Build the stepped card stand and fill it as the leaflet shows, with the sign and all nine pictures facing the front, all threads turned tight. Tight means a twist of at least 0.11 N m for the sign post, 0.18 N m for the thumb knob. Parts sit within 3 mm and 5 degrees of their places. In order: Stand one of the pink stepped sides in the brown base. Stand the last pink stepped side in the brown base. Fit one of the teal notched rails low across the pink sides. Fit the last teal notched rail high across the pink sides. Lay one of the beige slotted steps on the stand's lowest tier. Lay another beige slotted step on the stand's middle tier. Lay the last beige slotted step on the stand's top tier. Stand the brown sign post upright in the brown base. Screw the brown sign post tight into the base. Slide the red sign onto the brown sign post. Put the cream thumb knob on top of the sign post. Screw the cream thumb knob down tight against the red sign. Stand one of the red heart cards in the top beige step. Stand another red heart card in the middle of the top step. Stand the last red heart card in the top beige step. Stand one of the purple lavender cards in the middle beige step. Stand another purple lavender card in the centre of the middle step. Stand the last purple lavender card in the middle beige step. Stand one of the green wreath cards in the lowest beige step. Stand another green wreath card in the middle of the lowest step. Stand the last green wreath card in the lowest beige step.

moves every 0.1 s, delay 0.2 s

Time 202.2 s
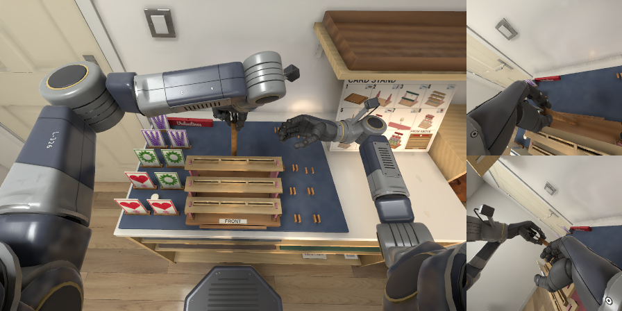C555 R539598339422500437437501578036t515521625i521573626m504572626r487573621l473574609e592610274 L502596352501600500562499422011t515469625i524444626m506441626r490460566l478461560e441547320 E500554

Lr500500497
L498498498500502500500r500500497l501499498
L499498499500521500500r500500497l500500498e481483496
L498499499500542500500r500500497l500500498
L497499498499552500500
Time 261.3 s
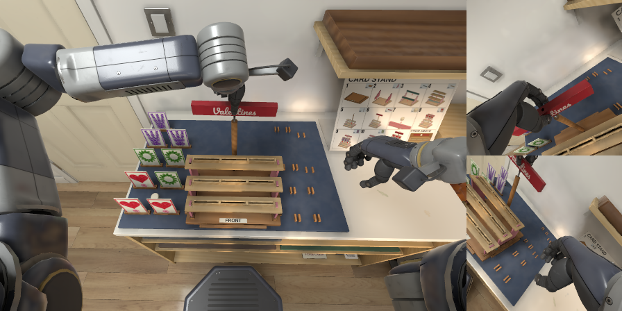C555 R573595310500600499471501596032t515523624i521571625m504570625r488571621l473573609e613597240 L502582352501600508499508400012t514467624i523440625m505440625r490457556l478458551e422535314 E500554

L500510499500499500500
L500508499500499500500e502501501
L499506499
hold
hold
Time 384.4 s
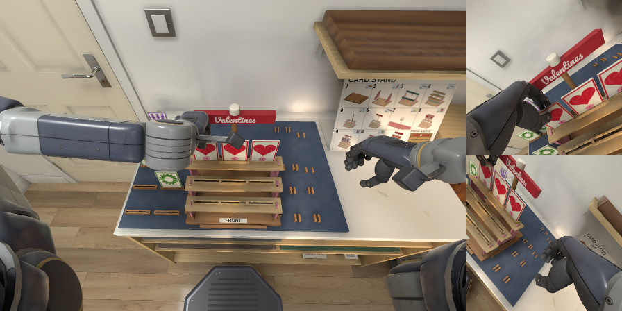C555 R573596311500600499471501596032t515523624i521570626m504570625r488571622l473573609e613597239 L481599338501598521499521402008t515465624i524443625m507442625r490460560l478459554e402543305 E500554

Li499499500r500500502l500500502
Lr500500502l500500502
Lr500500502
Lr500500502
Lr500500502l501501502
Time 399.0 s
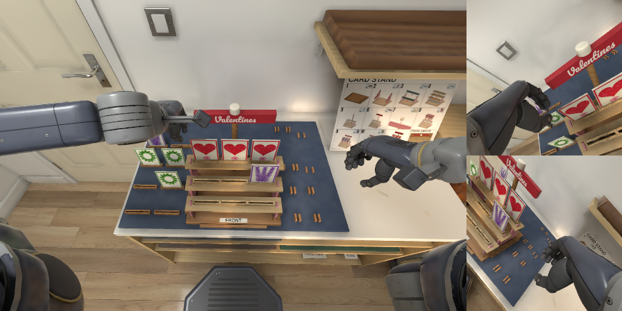C555 R574595311500600499471501596032t515523624i521570626m504570625r488571622l473573609e614597240 L463594341500599513502513401015t515468624i524438626m507438625r490460566l479461560e389540291 E500554

L463522532e490516484
L464523533500501500500e493513489
L465524534e496513494
L466524534e499514499
L467525534500500500500e501514505
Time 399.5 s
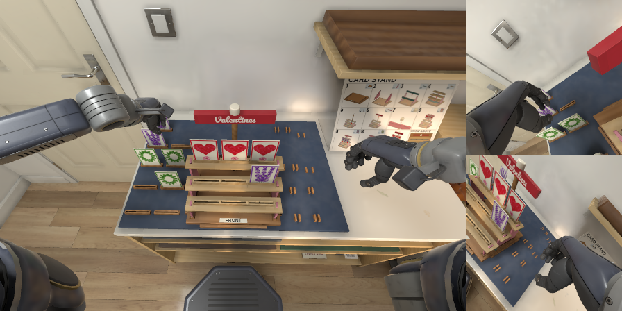C555 R574596311500600499471501596032t515523624i521570626m504570625r488571622l473573609e614597239 L443607359500599512500512401015t515468624i524438626m507438625r490460566l479461560e381549279 E500554

L468526535500501500500e504514508
L470527533500501500500e506515511
L475528527e507515512
L481527521500500500500
L491522512
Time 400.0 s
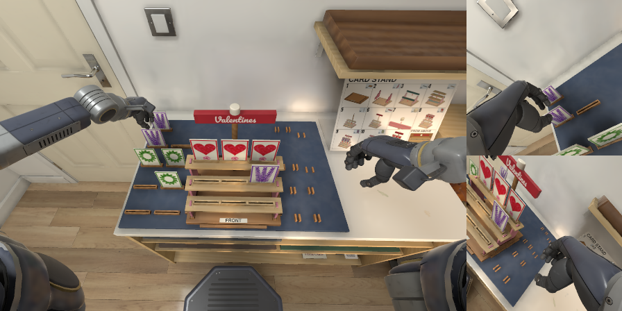C555 R574596311500600499471501596032t515523624i521570626m504570625r488571622l473573609e614597239 L425622378500599511499511401015t515468624i524438626m507438625r490460566l479461560e382556281 E500554

L498514504500500500500
L501507500
hold
hold
hold
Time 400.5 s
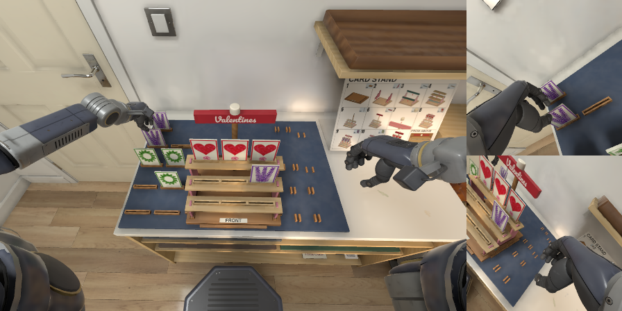C555 R574595311500600499471501596032t515523624i521570626m504570625r488571622l473573609e614597239 L421630383500599510499510401015t515468624i524438626m507438625r490460566l479461560e384561284 E500554

hold
hold
hold
L501498499
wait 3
L500503500
L499507500
L500513500499499500500
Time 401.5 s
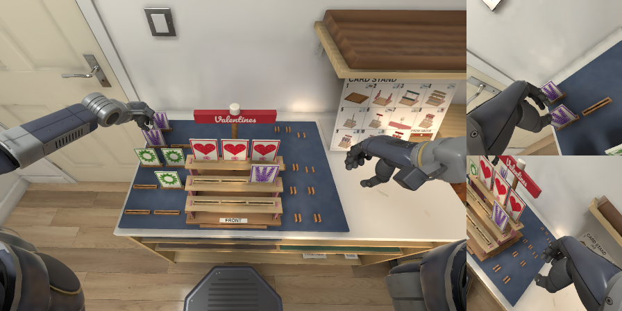C555 R574595311500600499471501596032t515523624i521570626m504570625r488571622l473573609e614597240 L421630383500599510499510401015t515468624i524438626m507438625r490460566l479461560e384561284 E500554

L500516500t500496500i500505500m500504500
L500514500t500495500i500506500e504505505
L500509500i500506500m500505500e503502504
Lt500496500i499506500m500505500e502503502
L500501499t500496500i499506500m500505500
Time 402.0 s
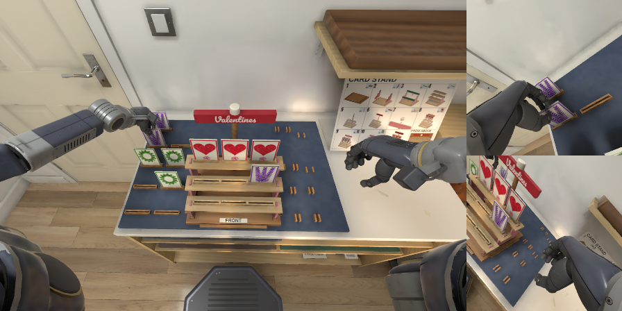C555 R574595311500600499471501596032t515523624i521570626m504570625r488571622l473573609e614597239 L421637383500600509500509400008t515465624i524442626m507441625r490460566l479461560e386565286 E500554

Lt500496500m500505500
Lt500497499i499504499m499501500
Lt501489496i499507497m499504498r500500498l500500498
L500499499t502482492i498510495m499507495r500500497
L500495499t502480491i497510495m500508495r500500497l500500497
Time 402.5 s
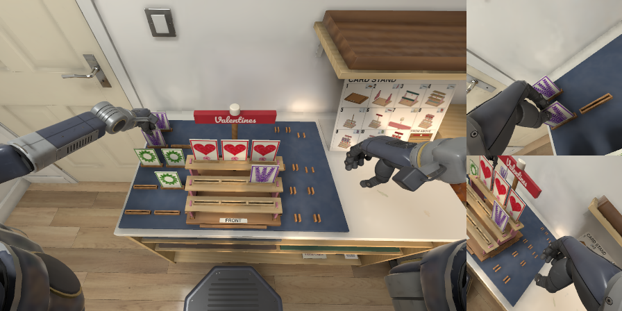C555 R574596311500600499471501596032t515523624i521570626m504570625r488571622l473573609e614597239 L421638384500600509500509400000t515462625i524447626m507446626r490460566l479461560e386566286 E500554

L500489499t502480492i497511496r500500497
L500487499t502481493r500500497l501499498
L500488499i497512495r500500497l501499498
L500493499r500500497l500499498
hold
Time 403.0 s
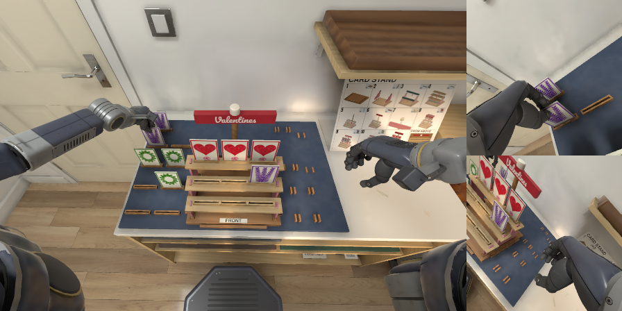C555 R574596311500600499471501596032t515523624i521570626m504570625r488571622l473573609e614597239 L421635384500600509500509400000t515460624i525448626m507447625r490460562l479460556e385564286 E500554

Lt502480492i497510496r500499497l500500498
hold
Ll500499498
hold
L501498498t503481492m498509496r499499499l500499499
L502494496
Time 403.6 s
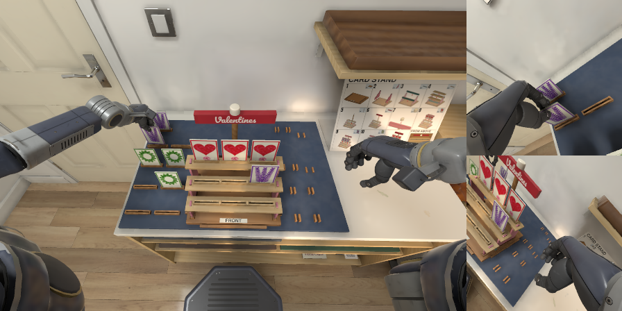C555 R574596311500600499471501596032t515523624i521570626m504570625r488571622l473573609e614597239 L421634384500600509500509400000t515460624i525449626m507446625r490459557l478459552e385563285 E500554

L503488493
L506477487r500498499e494486493
L509467482e492479490
L512460476e491475487
L514458471e492473485
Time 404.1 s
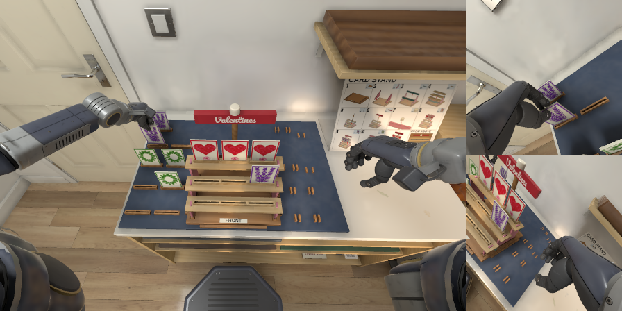C555 R574596311500600499471501596032t515523624i521570626m504570625r488571622l473573609e614597239 L423628381500600509500509400000t515460624i525449626m506446625r490458556l478458551e383560283 E500554

L514461464e491476480
L514465458e492477477
L514470455e492479474
L515474453499499499500e494482475
L520477454e496482479
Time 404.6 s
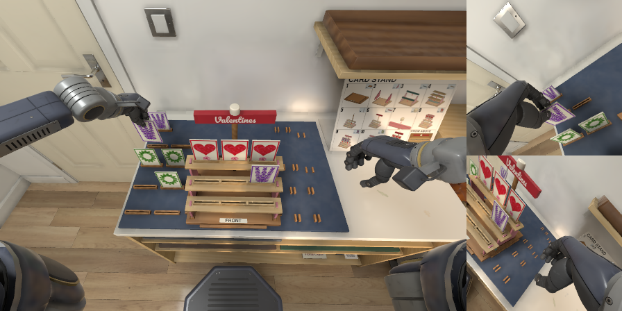C555 R573596311500600499471501596032t515523624i521570626m504570625r488571622l473573609e614597239 L430607364500600510500510400000t515460624i525449626m506446625r490457556l478458551e378546273 E500554

L527480457e500482489
L535484462e502495505
L542486467499499499500i496511495e505505522
L547490472e512509540
L550493476499499499500e520508553
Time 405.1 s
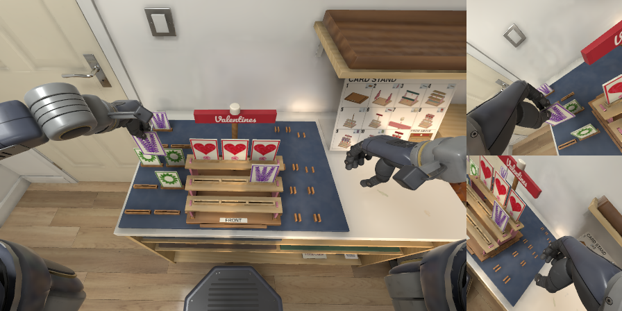C555 R573595311500600499471501596032t515523624i521570626m504570625r488571622l473573609e614597240 L443595340500600510501510400000t515460624i525449626m506446625r490457556l478458551e377539265 E500554

L552495480500499499500e532497560
L554496482500499499500e543490562
L554498484500499499500e553488559
L554501485499498499500e561484552
L553505487499498498500e564487543
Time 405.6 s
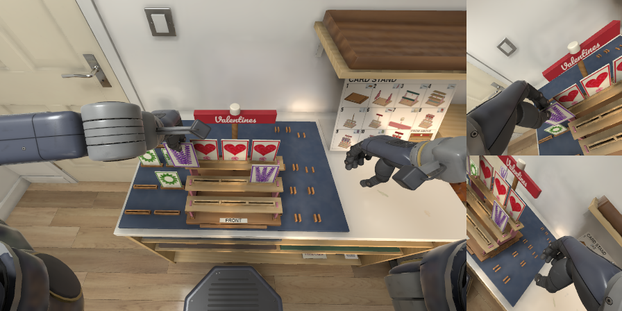C555 R574595311500600499471501596032t515523624i521570626m504570625r488571622l473573609e614597240 L470591328502600510503510401000t515460624i524449626m506447625r490457556l478458551e391539293 E500554

L551510490500498498500e563499536
L539519496500498498500e550509525
L525526502e531515515
L512523505e516513507
L502515504500500499500
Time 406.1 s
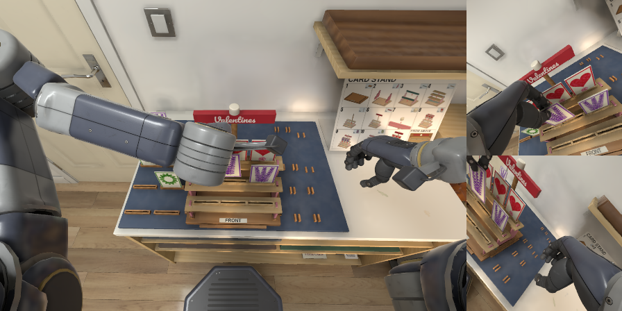C555 R573596311500600499471501596032t515523624i521570626m504570625r488571622l473573609e613597240 L497596323504599509508509401000t515460624i524449626m506447625r490457556l478458551e423536315 E500554

L498507502
hold
hold
hold
hold
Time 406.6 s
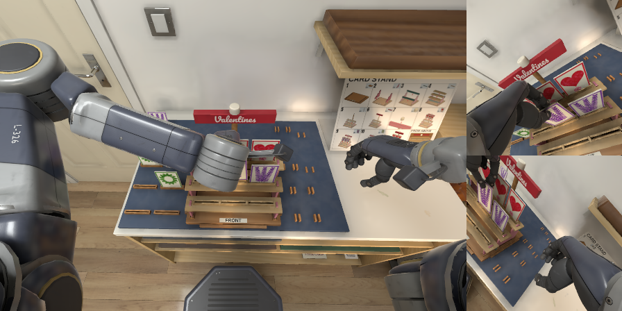C555 R573595311500600499471501596032t515523624i521570626m504570625r488571622l473573609e614597240 L500603325505599509508509401000t515460624i524449626m506447625r490457556l478458551e427540317 E500554

hold
hold
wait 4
L498502498502500500500
L498504497503500501500
L498505497
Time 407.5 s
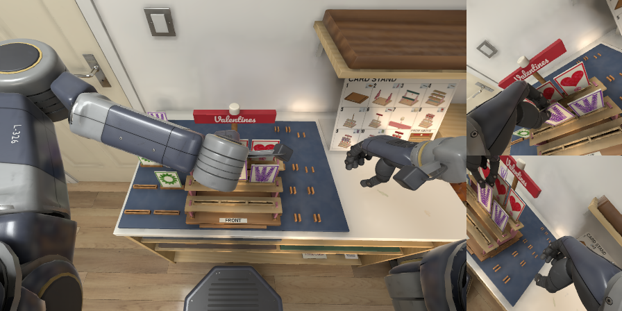C555 R573595311500600499471501596032t515523624i521570626m504570625r488571622l473573609e614597240 L500603325505599509508509401000t515460624i524449626m506447625r490457556l478458551e427540317 E500554

L498506498
L499506499500500501500
L500505499
L500502499500500501500
hold
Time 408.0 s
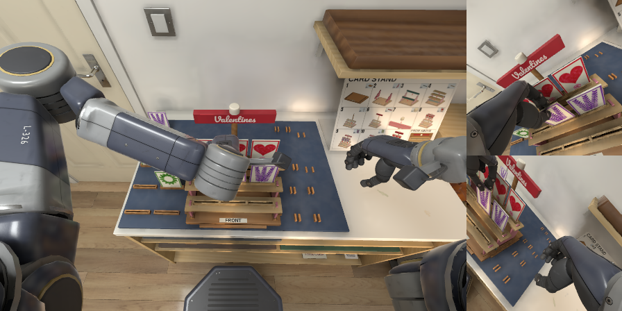C555 R573595311500600499471501596032t515523624i521570626m504570625r488571622l473573609e614597240 L500607324503599512508511401000t515460624i524449626m506447625r490457556l478458551e429541318 E500554

hold
L501501499501500503500
L503503499501500505500
L503505499
L502505499
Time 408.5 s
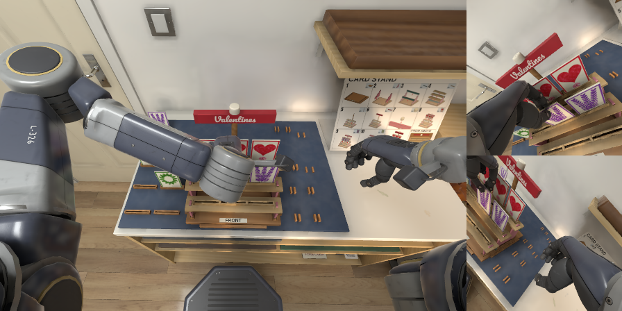C555 R573595311500600499471501596032t515523624i521570626m504570625r488571622l473573609e614597240 L501608324500599512507512401000t515460624i524449626m506447625r490457556l478458551e431542318 E500554

L500503499
hold
hold
hold
Lt502485495i497509497m500507497
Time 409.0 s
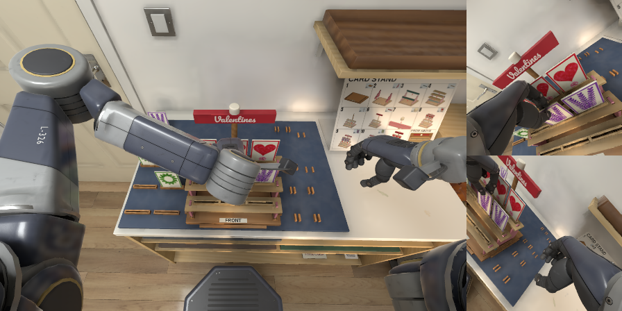C555 R573595311500600499471501596032t515523624i521570626m504570625r488571622l473573609e614597240 L501609324498599512507512401000t515460624i524449626m506447625r490457556l478458551e434543319 E500554

Lt501495499i499503499m500502499
Lt500501500i500499500m500499500
Lt500502500i501498500m499498500
Lt500503500i500497500m500497500
Lt500504500i500496500m500496500
Lt500505500i500493500m500495500r500502504l501502503
Lt500503500l500501503
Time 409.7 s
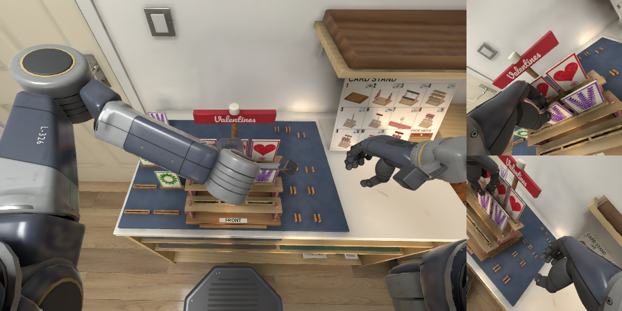C555 R573595311500600499471501596032t515523624i521570626m504570625r488571622l473573609e614597240 L501609324498599512507512401004t515464624i524446626m506444625r490457556l478458551e434543319 E500554

Lm500498500r500502506l500501504
hold
Lr500500504
Lr500500502l500500502
Lr500500502
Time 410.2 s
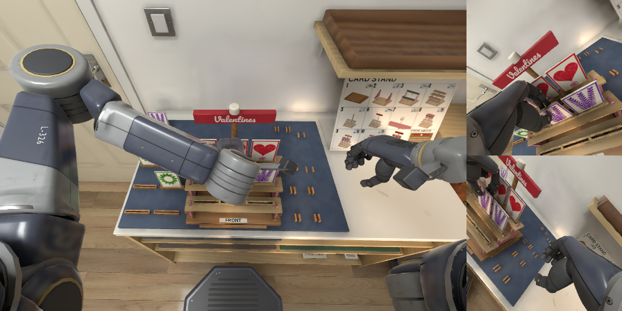C555 R573595311500600499471501596032t515523624i521570626m504570625r488571622l473573609e614597240 L501609324498599512507512401013t515467624i524439626m506439625r490459562l478460556e434543319 E500554

Lr500500502
Ll501500501
L499499498
L499494498e500493499
L499487498t500501500i500499499m500499500l500501501
L497477499
L494469501
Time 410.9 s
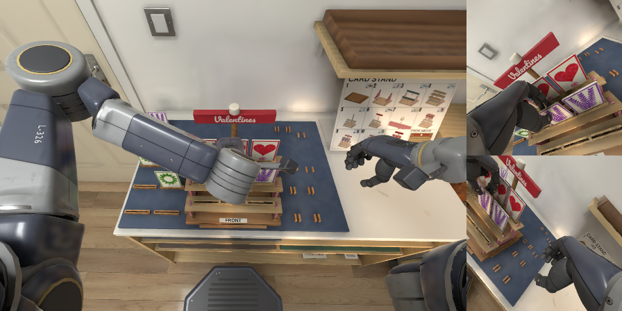C555 R573595311500600499471501596032t515523624i521570626m504570625r488571622l473573609e614597240 L501608324498599512507512401013t515467624i524439626m506439625r490459566l479460558e434542319 E500554

L485465509500501500500l501500501e473481489
L475464518e460479482
L469466524e454484478
L466469527500501500500e454491475
L465474530e456505477
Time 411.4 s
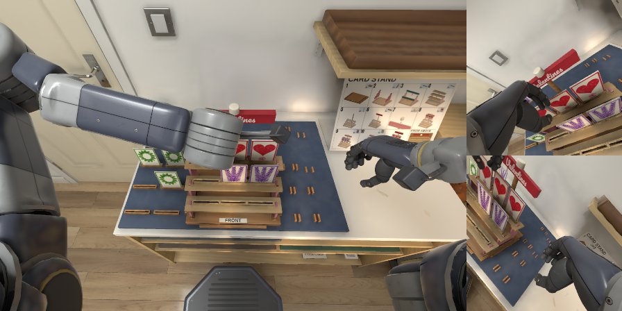C555 R573596311500600499471501596032t515523624i521570626m504570625r488571622l473573609e613597240 L493590330498599512506512401015t515468624i524438625m506438625r490459566l479461559e422533314 E500554

L463480532500501499500e459518478
L462489533
L461497534500501500500
L462505535
L463511534501501500500e480517483
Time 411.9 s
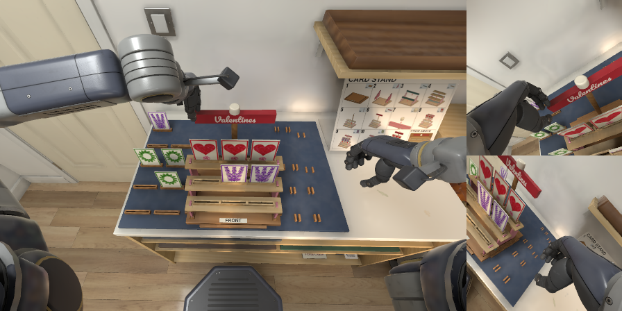C555 R573596311500600499471501596032t515523624i521570626m504570625r488571622l473573609e614597240 L474580348499599511505511401015t515468624i524438625m506438625r490459566l479461560e400536301 E500554

L464518533e484516485
L466522532500501500500e488518489
L467524532e492520493
L468525532e494519495
L469526532501501500500e497519498
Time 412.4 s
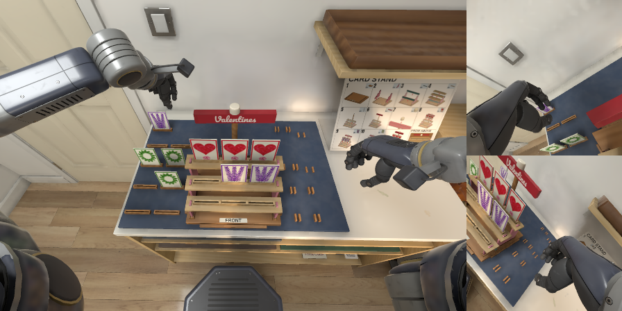C555 R573595311500600499471501596032t515523624i521570626m504570625r488571622l473573609e614597240 L454588367499599511503511401015t515468624i524438625m506438625r490459566l479461560e389545292 E500554

L469527532e499517500
L469527532
L471526533500501499500
L473527534
L474528534501501500500e512514513
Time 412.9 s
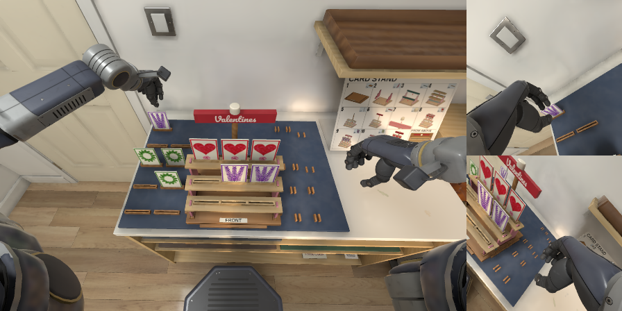C555 R573595311500600500471501596032t515523624i521570626m504570625r488571622l473573609e614597240 L437603386499599511501511401015t515468624i524438625m506438625r490459566l479461560e388555291 E500554

L475530532
L478533529500501500500
L485535522
L492532515501501500500
L498524507
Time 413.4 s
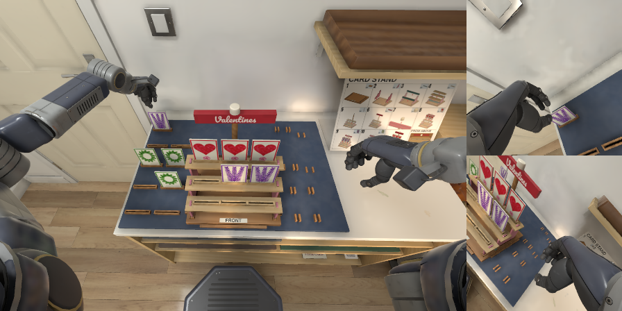C555 R574595311500600499471501596032t515523624i521570626m504570625r488571622l473573609e614597239 L422621403500600510499510400015t515468624i524438625m506438625r490459566l479461560e395564297 E500554

L501515502
L501506500
L501501499500500500500
hold
hold
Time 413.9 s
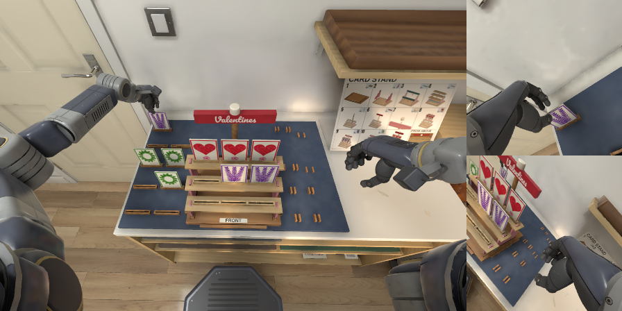C555 R574595311500600499471501596032t515523624i521570626m504570625r488571622l473573609e614597239 L421630407500599510499510401015t515468624i524438625m506438625r490459566l479461560e400571300 E500554

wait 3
L501498499
hold
L501499499
hold
hold
L500503499
L499507499
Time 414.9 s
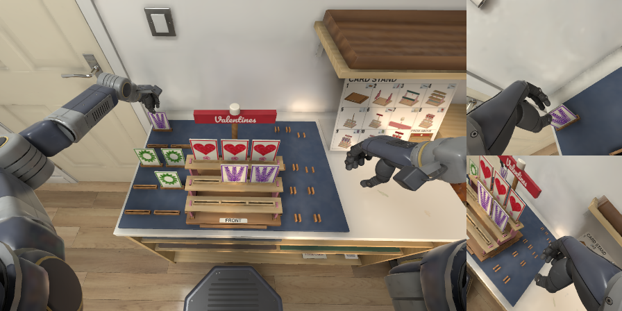C555 R573595311500600499471501596032t515523624i521570626m504570625r488571622l473573609e614597239 L421630407500599510499510401015t515468624i524438625m506438625r490459566l479461560e400571300 E500554

L499512500500499500500e505503503
L499516500t500495500i500503500m500504500
L500514500i500504500m500505500
L500509500t500495500m500505500
Lt500495500i500504500m500505500
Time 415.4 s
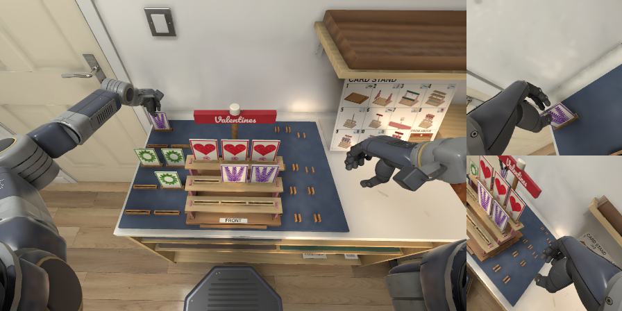C555 R574596311500600499471501596032t515523624i521570626m504570625r488571622l473573609e614597239 L421636407500600510499510400013t515467625i524439625m506439625r490459566l479461560e401573301 E500554

L500500499t500495500i500504500m500505500
Lt500495500i500504500m500505500
Lt500500499i499504500m500500499
Li499505500
L500499499t501490497i499502499m500505498l500500499
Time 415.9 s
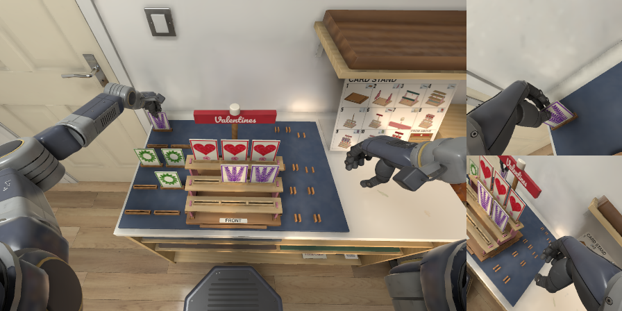C555 R573596311500600499471501596032t515523624i521570626m504570625r488571622l473573609e614597239 L421638408500599510499510401001t515461625i524445625m506446626r490459566l479461560e402575301 E500554

L500494499t502481494i499504497m499509497r500500497l500500497
L500489499t503476491i498507496m499511495
L500487498t503479491i498509496r500500497l501500497
L500489498t502480492m499512494r500500497
L500493499l501500498
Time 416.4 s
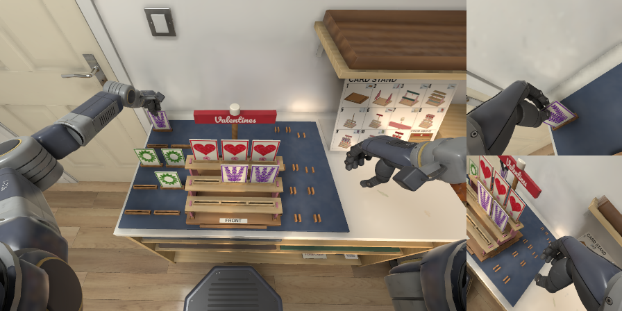C555 R573596311500600499471501596032t515523624i521570626m504570625r488571622l473573609e614597239 L421636408500599510499510401000t515459624i524446625m506446626r490459563l479460557e402574301 E500554

Lm500512494r500500497l500500498
hold
Lm500511494r500499497l500500498
hold
hold
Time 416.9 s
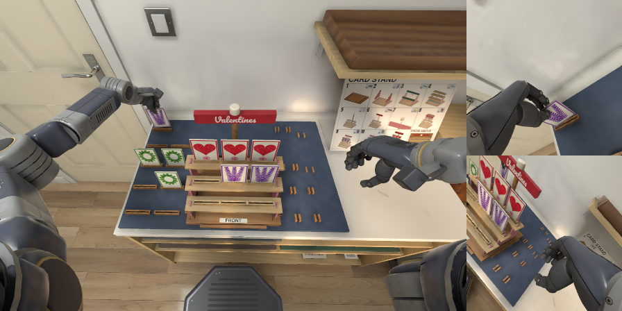C555 R573596311500600499471501596032t515523624i521570626m504570625r488571622l473573609e614597239 L421633407500599510499510401000t515459624i524446625m507447626r490460559l479460554e401573301 E500554

L502496494r500499498l500499499
L505492488
L508486478e483491487
L512480468500501500500r499499499l500499499e478488482
L515476461e476489476
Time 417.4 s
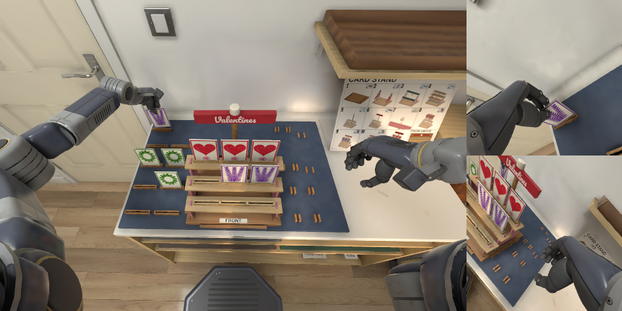C555 R573596310500600499471501596032t515523624i521570626m504570625r488571622l473573609e614597239 L422632405500599510499510401000t515459624i524446625m506447625r490458556l478459552e399572299 E500554

L518473457500501499500e477488475
L519472455500502499500e480489476
L519471455e483487478
L518471455500501499500e485488478
L518472454500502499500e487487479
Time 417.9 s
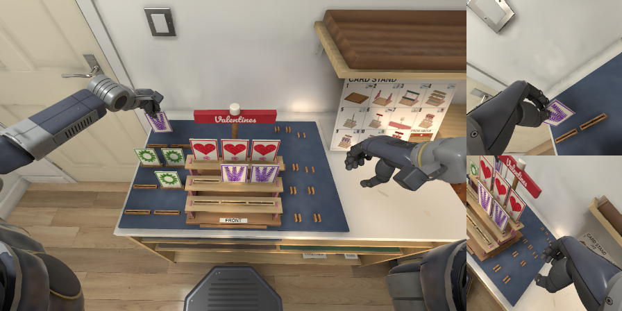C555 R574595311500600499471501596032t515523624i521570626m504570625r488571622l473573609e614597239 L431619385501599511497511401000t515459624i524446625m506447625r490457556l478458551e386565287 E500554

L519473454e489485482
L520474454
L520474454499501500500
L521476453t501481492m500512493e494487489
Re500498499 L525480453499501499500e497486494
